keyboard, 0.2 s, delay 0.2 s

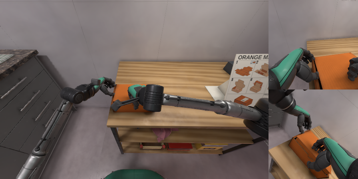R -4 397 290, -5 99 12, -30 -13 94, 48, tips 15 17 125, 21 80 125, 4 81 125, -13 77 122, -27 79 109. L -116 409 386, 59 77 23, 14 18 -97, 45, tips 15 -17 124, 21 -76 125, 4 -77 125, -13 -77 122, -27 -79 109. Base. Head 0 39. Camera 1285, 0 73 68, 100 0 0

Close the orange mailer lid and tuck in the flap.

R> f1 x8 index 0 -1 0 middle 0 -1 0 L> r13 z7 thumb 1 0 1
